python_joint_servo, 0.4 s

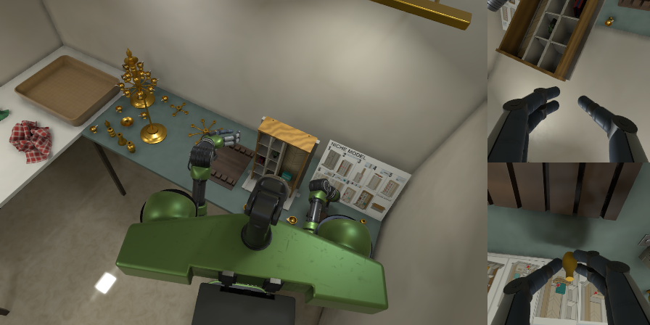R joints 9 11 81 -45 -77 -79, 590 -390 861, 32 -12 -94, 16 98 -7, 15, tips 0 -17 145, 12 15 146, -12 16 147. L joints -1 10 136 -1 -80 -85, 609 127 1263, 72 -64 -28, 56 76 -33, 27, tips 0 23 146, 12 -21 147, -12 -21 147. Torso joints 709. Base. Camera -217 35 2276, 56 2 -83, 14 -99 6
right.servo_j([0.161, 0.197, 1.415, -0.791, -1.340, -1.381])
right.gripper.move(0.015)
right.move_thumb(0.000, -0.017, 0.145)
right.move_index(0.012, 0.015, 0.146)
right.move_middle(-0.012, 0.016, 0.147)
left.servo_j([-0.011, 0.171, 2.367, -0.010, -1.401, -1.482])
left.gripper.move(0.027)
left.move_thumb(0.000, 0.023, 0.146)
left.move_index(0.012, -0.021, 0.147)
left.move_middle(-0.012, -0.021, 0.147)
torso.move(0.709)
base.move(0.000, 0.000, 0.000)

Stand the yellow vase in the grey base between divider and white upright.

right.servo_j([-0.061, 0.105, 1.551, -0.812, -1.544, -1.271])
right.gripper.move(0.001)
right.move_thumb(0.000, -0.012, 0.143)
right.move_index(0.012, 0.012, 0.145)
right.move_middle(-0.012, 0.011, 0.146)
left.move_index(0.012, -0.022, 0.147)
left.move_middle(-0.012, -0.022, 0.147)
